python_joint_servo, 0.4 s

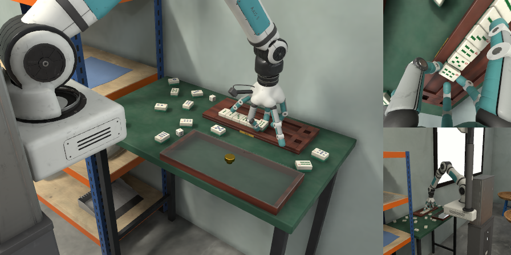R joints 14 50 91 6 33 -6, 655 -137 37, 12 3 -99, 97 -23 11, 40, tips 0 -28 146, 107 -35 134, 16 23 146, -16 22 146, -110 -36 132. Torso joints 697. Base. Camera -209 -632 612, 63 58 -52, 68 -73 1
arm.servo_j([0.251, 0.880, 1.584, 0.105, 0.568, -0.110])
arm.gripper.move(0.040)
arm.move_thumb(0.000, -0.028, 0.146)
arm.move_index(0.107, -0.035, 0.134)
arm.move_middle(0.016, 0.023, 0.146)
arm.move_ring(-0.016, 0.022, 0.146)
arm.move_little(-0.110, -0.036, 0.132)
torso.move(0.697)
base.move(0.000, 0.000, 0.000)

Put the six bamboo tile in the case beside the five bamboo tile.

arm.servo_j([0.229, 0.948, 1.460, 0.026, 0.725, -0.022])
arm.move_thumb(0.000, -0.029, 0.146)
arm.move_index(0.107, -0.035, 0.133)
arm.move_middle(0.018, 0.024, 0.146)
